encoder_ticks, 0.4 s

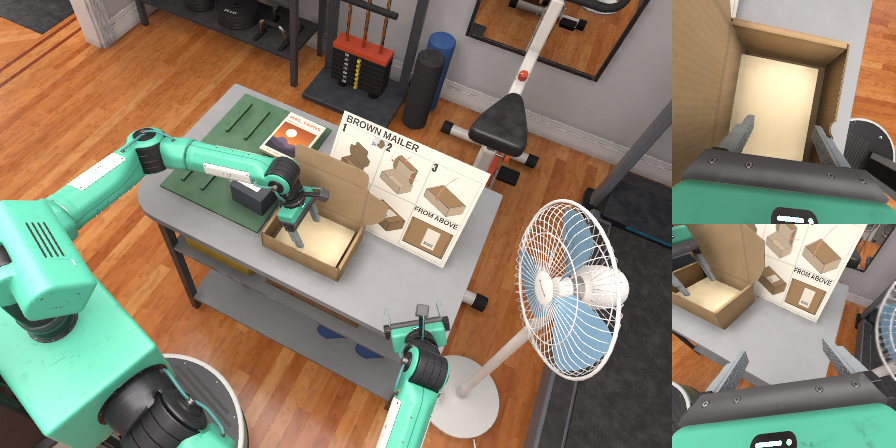R joints 22 68 -8 109 -89 56 -37, 617 -407 155, 66 51 -55, 72 -64 26, 110. L joints 79 18 -77 87 -99 78 -7, 639 -45 69, 11 -34 -93, -96 -29 -1, 85. Torso joints 518. Base. Camera 107 -532 1192, 45 33 -83, 68 -73 7
2300,2826,1961,3283,1038,2689,1627,110,2951,2255,1174,3039,924,2938,1972,85,518,0,0,2048

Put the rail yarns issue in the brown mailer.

2300,2826,1961,3283,1038,2689,1627,110,2981,2364,1242,3152,1005,2985,2053,88,518,0,0,2048
